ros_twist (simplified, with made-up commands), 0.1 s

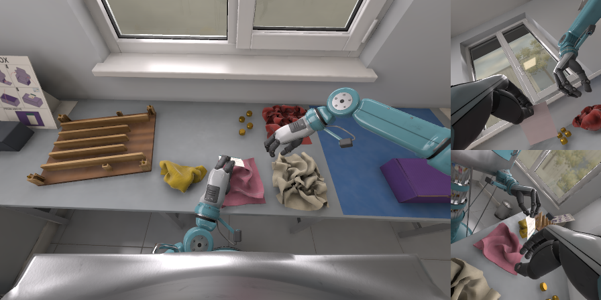R 434 -171 937, -1 11 -99, -8 99 11, 20, tips 15 29 124, 21 64 125, 4 64 125. L 376 -17 958, 83 -35 -44, -47 1 -88, 0, tips 15 -42 123, 19 -51 125, 5 -53 124. Base. Head 0 56. Camera 115 0 1427, 56 0 -83, 0 -100 0

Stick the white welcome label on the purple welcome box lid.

right_twist: {linear: {x: 0.000, y: 0.000, z: 0.000}, angular: {x: 0.00, y: 0.00, z: 0.00}}
right_gripper: {position: 0.020}
right_thumb: {thumb_x: 0.000, thumb_y: 0.000, thumb_z: 0.000}
right_index: {index_x: 0.000, index_y: 0.000, index_z: 0.000}
right_middle: {middle_x: 0.000, middle_y: 0.000, middle_z: 0.000}
left_twist: {linear: {x: 0.000, y: 0.000, z: 0.000}, angular: {x: 0.00, y: 0.00, z: 0.00}}
left_gripper: {position: 0.000}
left_thumb: {thumb_x: 0.000, thumb_y: 0.000, thumb_z: 0.000}
left_index: {index_x: 0.000, index_y: 0.000, index_z: 0.000}
left_middle: {middle_x: 0.000, middle_y: 0.000, middle_z: 0.000}
cmd_vel: {linear: {x: -0.006, y: -0.337}, angular: {z: 0.02}}
head: {pan: 0.00, tilt: 0.00}
